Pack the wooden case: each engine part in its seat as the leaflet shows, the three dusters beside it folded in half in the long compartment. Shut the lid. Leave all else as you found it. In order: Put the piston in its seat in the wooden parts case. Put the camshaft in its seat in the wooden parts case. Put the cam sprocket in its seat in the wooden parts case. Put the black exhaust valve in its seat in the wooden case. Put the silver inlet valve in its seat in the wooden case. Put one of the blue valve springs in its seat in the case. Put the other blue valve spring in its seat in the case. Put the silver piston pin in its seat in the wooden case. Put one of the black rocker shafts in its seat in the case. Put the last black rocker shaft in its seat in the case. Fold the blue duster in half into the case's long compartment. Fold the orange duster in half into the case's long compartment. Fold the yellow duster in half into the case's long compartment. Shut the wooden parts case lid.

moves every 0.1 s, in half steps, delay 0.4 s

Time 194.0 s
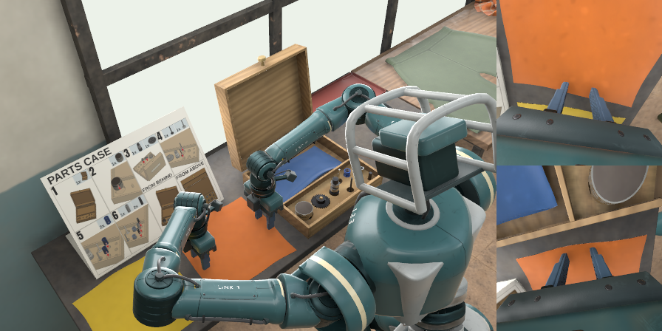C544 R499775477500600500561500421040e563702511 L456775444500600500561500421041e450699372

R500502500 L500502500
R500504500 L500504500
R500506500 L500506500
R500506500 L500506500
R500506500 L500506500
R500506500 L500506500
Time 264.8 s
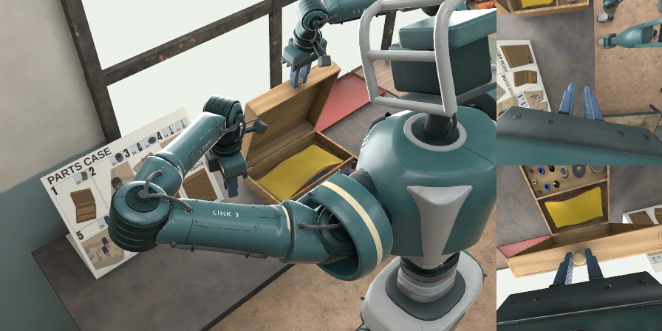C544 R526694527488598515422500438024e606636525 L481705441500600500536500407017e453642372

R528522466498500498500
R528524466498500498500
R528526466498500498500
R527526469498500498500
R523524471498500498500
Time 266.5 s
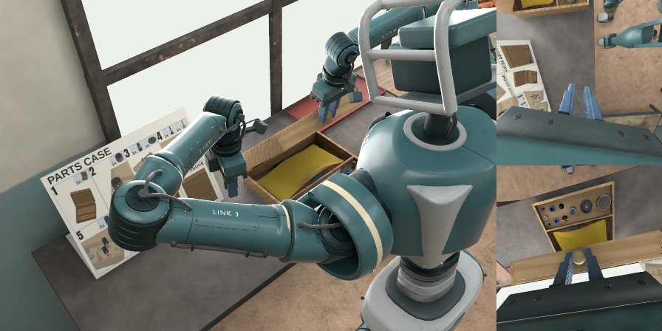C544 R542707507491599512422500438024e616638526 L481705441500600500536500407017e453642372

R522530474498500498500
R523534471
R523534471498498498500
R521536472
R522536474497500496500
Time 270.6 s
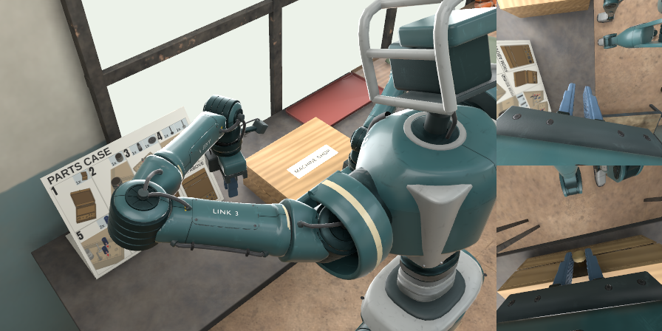C544 R561761484496600506422500437024e607673531 L481705441500600500536500407017e453642372

hold
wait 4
R500500500500500500520
hold
hold
hold
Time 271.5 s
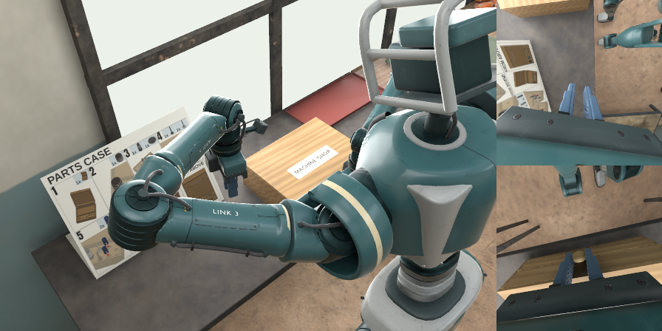C544 R561762483496600505422500437024e607674531 L481705441500600500536500407017e453642372

hold
hold
hold
hold
R500496500 L500500500500500500505
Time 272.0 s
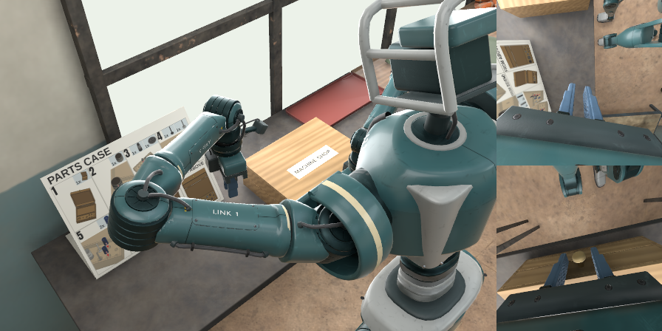C544 R561762483496600505422500437044e607674531 L481705441500600500536500407017e453642372

R500490500500500500503 L500500500500500500521
R502482498
R502474498500500500503 L500500500500500500529
R502468498
R500464500500500500523 L500500500500500500534
R500462500
R500462500500500500538e502470502 L500500500500500500534
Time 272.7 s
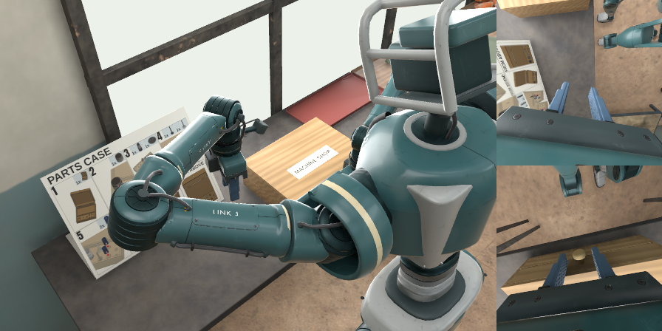C544 R561759483496600505422500437050e608672531 L481705441500600500536500407042e453642372

R498464500
R498466502500500498532 L500500500500500500526
R500472502
R500480502500500500516 L500500500500500500509
R498490500
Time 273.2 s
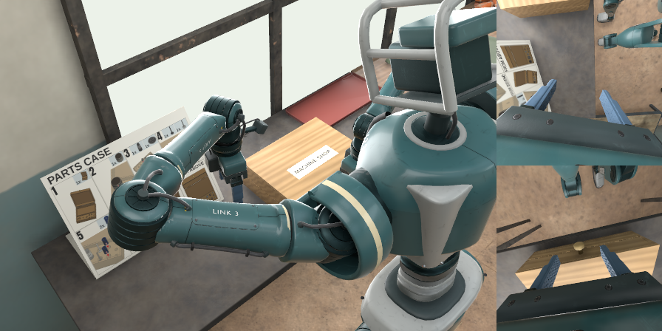C544 R561750483496600505422500437081e610667532 L481705441500600500536500407087e453642372

R498496500
R500498500
hold
hold
hold
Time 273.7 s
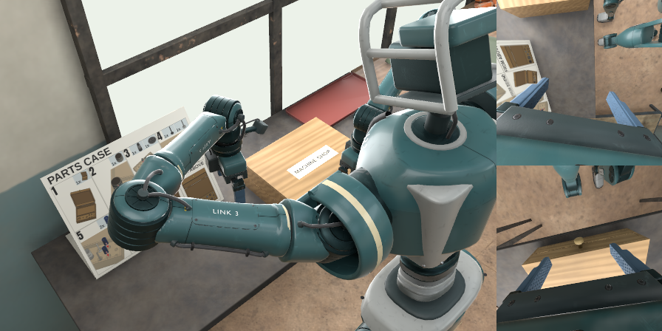C544 R561744483496600505422500437110e611662532 L481705441500600500536500407110e453642372

B496500500
B486500500
B470500500
B456500500
B446500500
B441500500
B442500499
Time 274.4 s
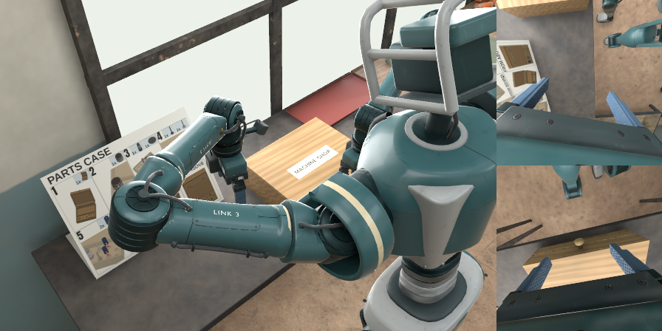C544 R562744483496600505422500437110e612662530 L482705440500600500536500407110e454642370

B447499499
B458499500
B472500500
B488500500
hold
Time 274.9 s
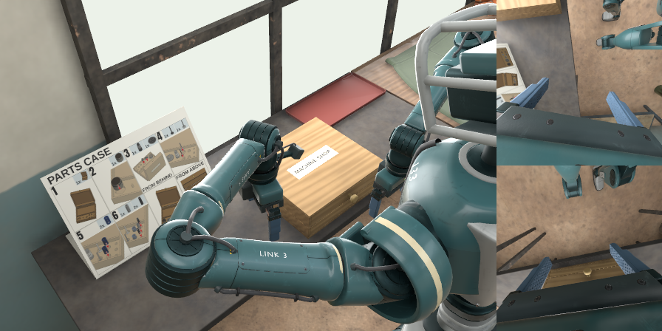C544 R580744461496600505422500438110e630662509 L500705418500600500536500407110e472642349

hold
hold
hold
hold
hold
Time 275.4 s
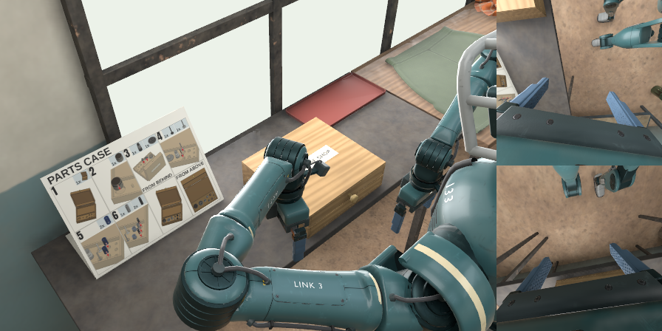C544 R589744451496600505422500438110e639662499 L509705409500600501535501407110e481642340

hold
hold
hold
hold
hold
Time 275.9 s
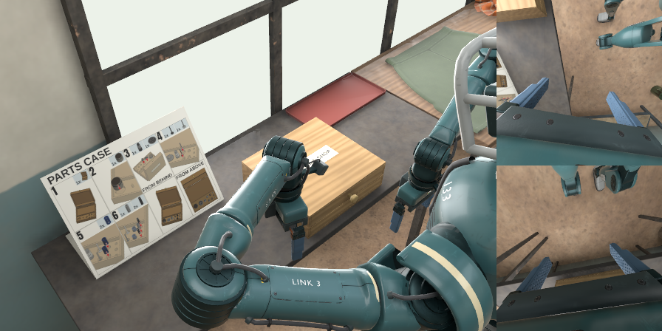C544 R589744452496600505422500438110e639662500 L509705409500600500535500407110e481642340

hold
hold
hold
hold
hold
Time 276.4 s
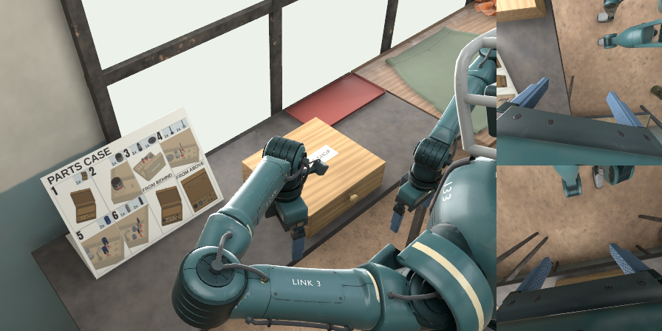C544 R589744451496600505422500438110e639662500 L509705409500600500535500407110e481642340

done
